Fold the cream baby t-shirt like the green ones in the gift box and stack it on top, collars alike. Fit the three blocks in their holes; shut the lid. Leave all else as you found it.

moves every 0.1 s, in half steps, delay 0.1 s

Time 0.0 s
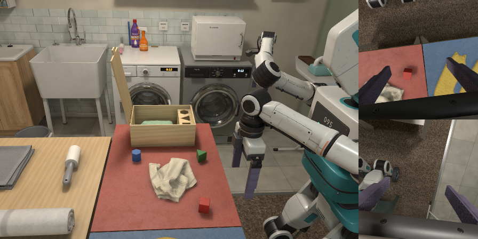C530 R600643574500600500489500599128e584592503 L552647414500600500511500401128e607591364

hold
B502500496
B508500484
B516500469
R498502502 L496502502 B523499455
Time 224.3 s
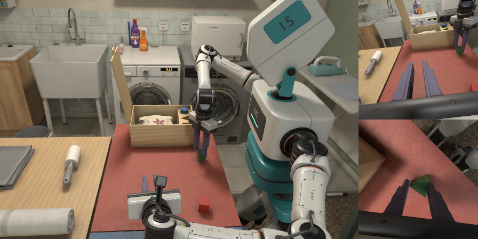C530 R527683499500600500563500422041e532597572 L482643409482531593598500519020e570625343

R500466500500498498500
R498462500500496498500
R498458502500494500500
R498454504500492500500
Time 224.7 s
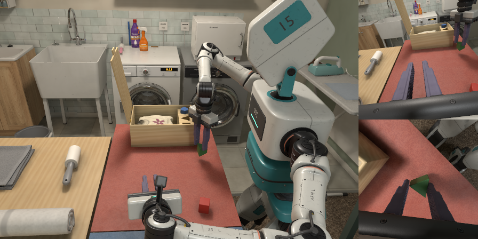C530 R526675499500600500564500423041e533595573 L482643409482531593598500519020e570625343

R499450508502490500500
R497448510502490500500
R495446512500490500500e517480511
R493448515500490500500e519482513
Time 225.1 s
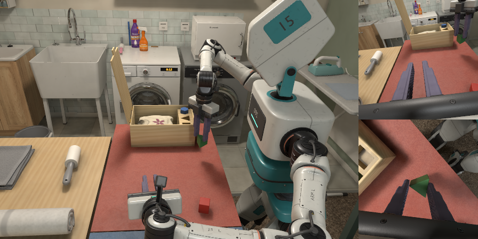C530 R526664501500600500569500428041e536591575 L482643409482531593598500519020e570625343

R491454517500488500500e517488513
R491462519500486498500
R490466525500484500500
R488470531502480500500
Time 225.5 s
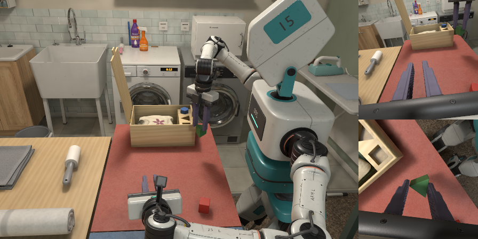C530 R524654504500600500575499434041e540588578 L482643409482531593598500519020e570625343

R487474539502478500500
R485478543500476500500
R484486545500476500500
R484492545500476500500
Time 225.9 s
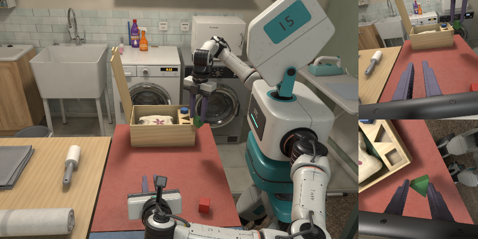C530 R521648512500600500585500448041e544590584 L482643409482531593598500519020e570625343

R485498543500476500500
R485500541502478500500
R487500539502478500500
R487500539500476500500
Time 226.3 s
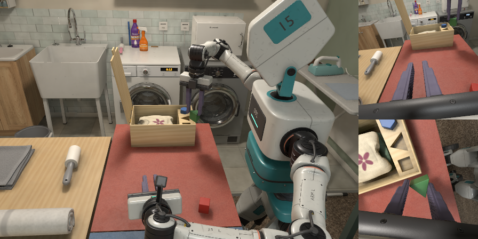C530 R518647522500600500593500464041e547595590 L482643409482531593598500519020e570625343

R487502539500478500500e520508521
R487502539500478500500e518510519
R487500537500478500500e515512517
R487500537502480500500
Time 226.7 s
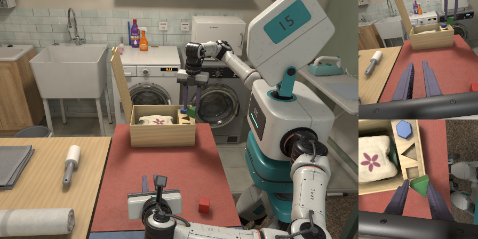C530 R515647531500600500598500481041e551597594 L482643409482531593598500519020e570625343

R487500537502482502500
R489502535500482502500
R489508539500484500500
R487514541500486500500
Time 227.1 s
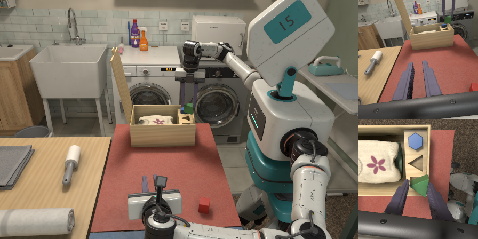C530 R512647539500600500600500496041e554600598 L482643409482531593598500519020e570625343

R487520537500486500500
R490524529502488500500
R495526516502492500500
R498526506500496500500
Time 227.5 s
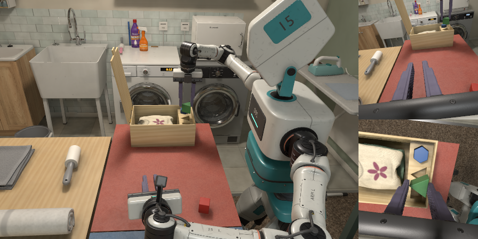C530 R510651547500600500600500506041e557605601 L482643409481531593598500519020e570625343

R500526502
R500524500
R500514498
hold
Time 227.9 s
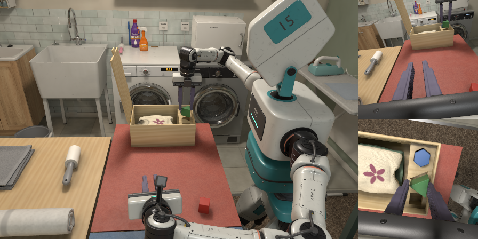C530 R509657548500600500600500508041e558607602 L482643409482531593598500519020e570625343

hold
R500500500
hold
R500502500
R500504502
R500506502
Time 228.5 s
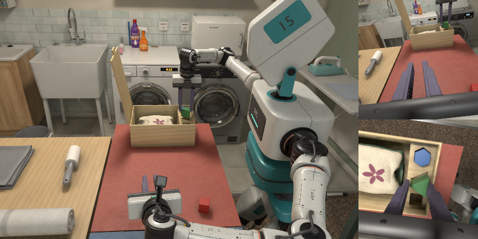C530 R509658547500600500600500508041e558607602 L482643409482531593598500519020e570625343

R502508500
R502510500
R500510500
R500508500
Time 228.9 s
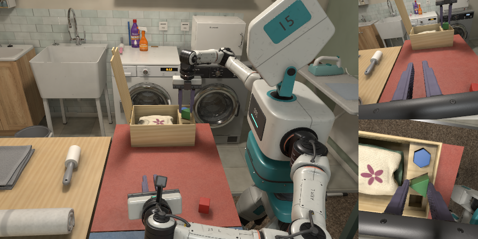C530 R510660548500600500600500508041e558608603 L482643409482531593598500519020e570625343

R500508500
R500508500
R500508500500498500500
R500508500
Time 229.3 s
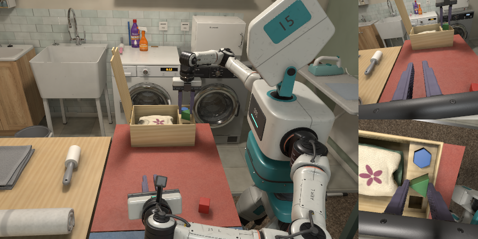C530 R510662548500600500600500508041e558609603 L482643409482531593598500519020e570625343

hold
R500502500
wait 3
R500498500500500500514
hold
R500498500
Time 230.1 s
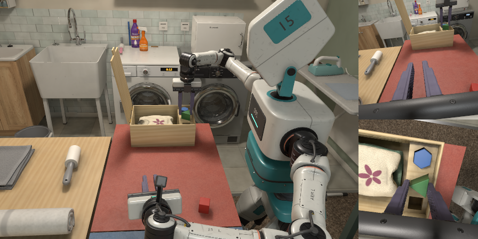C530 R510663548500600500600500509041e558609603 L482643409482531593598500519020e570625343

hold
hold
hold
hold
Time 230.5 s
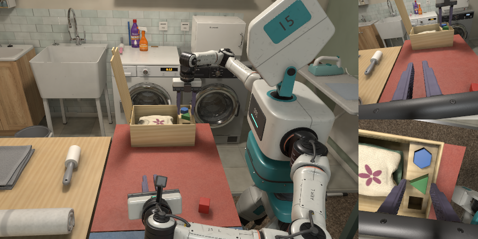C530 R510662548500600500600500509055e558609603 L482643409482531593598500519020e570625343

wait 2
R500482498498502500500
R501466492
R503468488498502500500
R505478482496502500500
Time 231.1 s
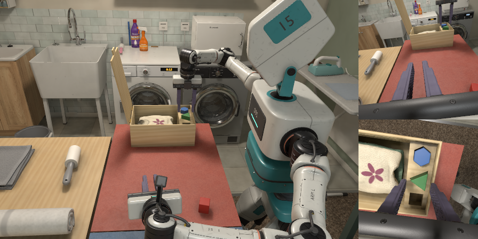C530 R510658546500600499600500508055e558608603 L482643409482531593598500519020e570625343

R504486474496502500500e493484492
R505494463498504500500
R508496449498504500500
R509498439496504498500
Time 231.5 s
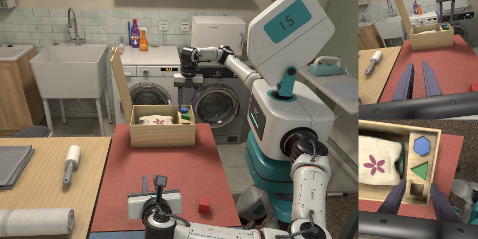C530 R511655540500600497600501505055e556605601 L482643409481531593598500519020e570625343

R509498431496504498500
R510498423496504500500
R511498417494504500500
R511498417494506500500e465476459
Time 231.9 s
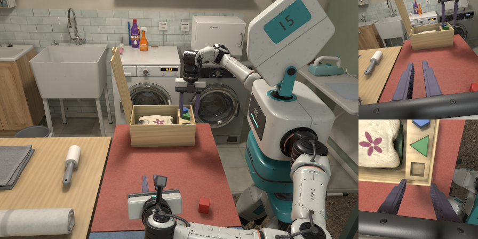C530 R513655524500600494600500502055e548602594 L482643409482531593598500519020e570625343

R512500419494506500500
R512502419494506500500
R514504419494506500500
R513506417494506500500
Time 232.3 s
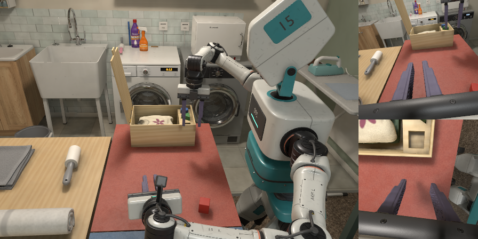C530 R516655506499600491600500497055e540597584 L482643409482531593598500519020e570625343

R513508415494504500500
R513508415494504500500e469484440
R513510415494506500500e473482438
R513512415494506500500
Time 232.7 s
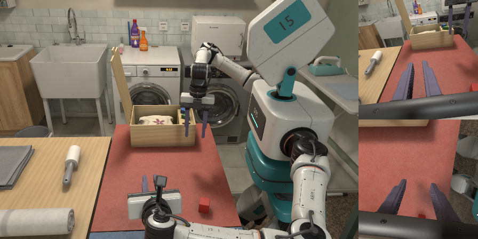C530 R519657487499599488600500493055e532594571 L482643409482531593598500519020e570625343

R511514417494506500500
R512514419494506500500
R512516421494506500500
R512518421494506500500
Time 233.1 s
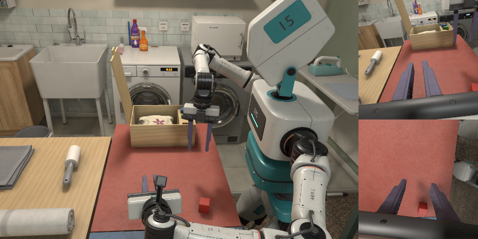C530 R522660469498599484599500489055e527593556 L482643409482531593598500519020e570625343

R510518425494506500500
R508516429494504502500
R507516433494504502500
R507518437496504500500e498500444
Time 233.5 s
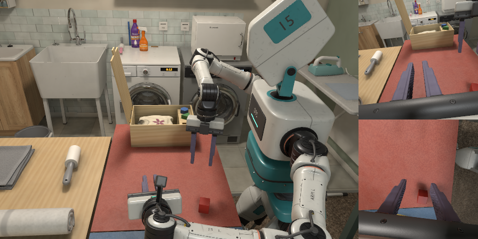C530 R525664452497598481599500485055e524593542 L482643409482531593598500519020e570625343

R505520441
R506522445
R504526450
R504528456
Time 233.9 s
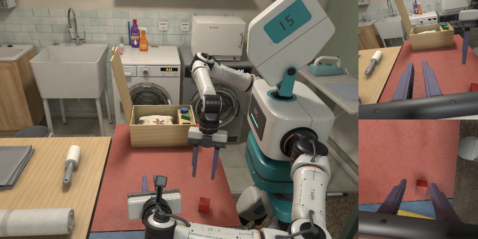C530 R526668440497598480599500483055e524594529 L482643409481531593598500519020e570625343

R503526460
R503526464
R503524468
R502520472
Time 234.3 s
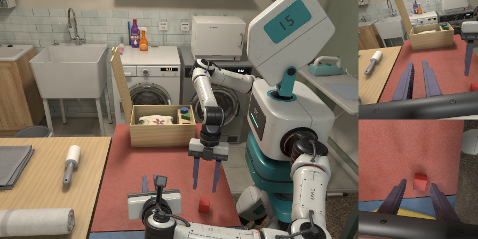C530 R527674431497598480599500483055e524598520 L482643409482531593598500519020e570625343

R501510484
hold
R500500500
hold
R500502500
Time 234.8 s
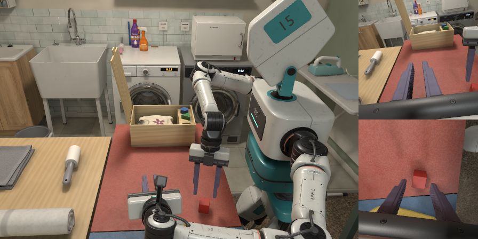C530 R527676428496598480599500483055e524600516 L482643409482531593598500519020e570625343

R500506500
R500512498
R502520496
R502524496
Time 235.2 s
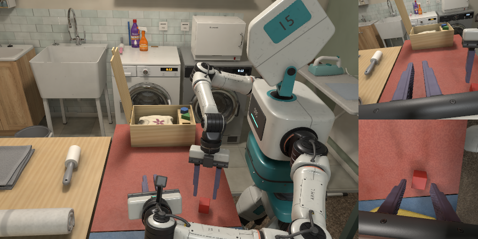C530 R527678428497598479599500483055e524600516 L482643409482531593598500519020e570625343

R500524496
R500522494
R502520494
R502516496
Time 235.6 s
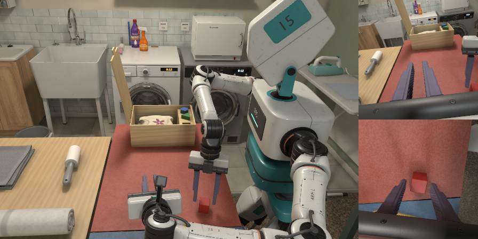C530 R527684427497598480599500483055e524603514 L482643409482531593598500519020e570625343

R500508500
hold
hold
hold
R500500500500502500494
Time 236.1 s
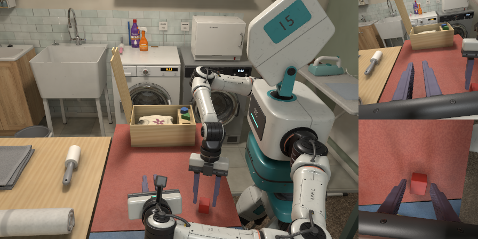C530 R527685427497598480599500483055e524604514 L482643409482531593598500519020e570625343

hold
hold
hold
R500500500500498500494
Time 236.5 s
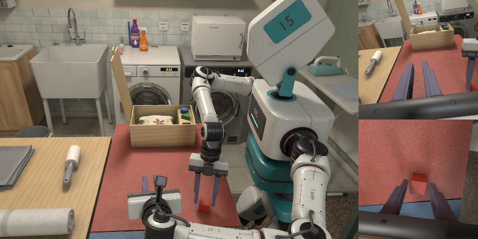C530 R527685427496598480598500482049e524604514 L482643409482531593598500519020e570625343

hold
R500500500500500500494
hold
R500500500500500500494
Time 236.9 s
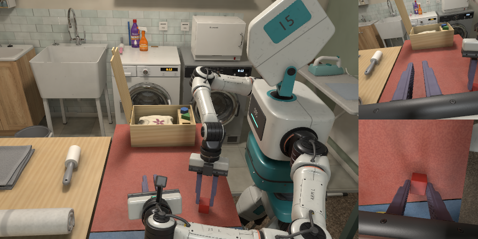C530 R527685427496598480599500483037e524604514 L482643409482531593598500519020e570625343

hold
hold
hold
R500500500500500500494
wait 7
R500486500
R500474500
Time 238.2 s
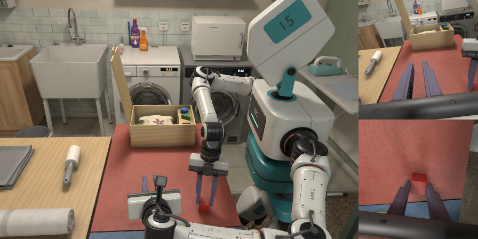C530 R527685427497598480599500483036e524604514 L482643409482531593598500519020e570625343

R500468502
R500468504
R498466506
R499466508
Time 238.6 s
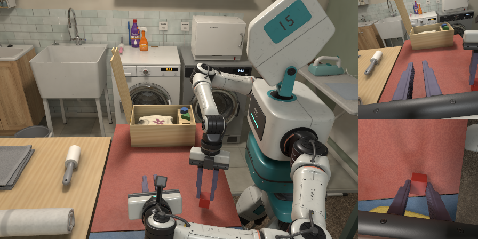C530 R527678427496598479599500483036e524601515 L482643409482531593598500519020e570625343

R499468512500498500500
R498468520
R496466530500498500500
R497466538
